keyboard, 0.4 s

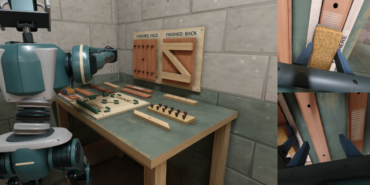R -399 248 1379, -1 100 0, 76 1 65, 72. L -505 319 1284, 0 100 1, -76 0 -65, 51. Base. Camera 361, 0 26 97, 100 1 0

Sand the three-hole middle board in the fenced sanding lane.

L> d17 s20 x10
